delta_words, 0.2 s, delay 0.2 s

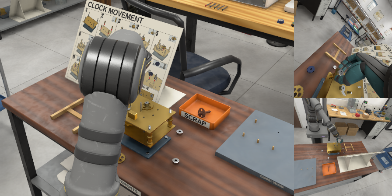R -104 584 798, 2 100 -1, -64 2 77, 22, tips 13 22 105, 20 56 105, 6 57 105. Base. Camera 702, 0 57 82, 100 1 0

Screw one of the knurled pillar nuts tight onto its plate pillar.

R right 1 up 1 away 2 ccw 57 tipleft 1 open 1t500500500i500499500m500499500 B500500500
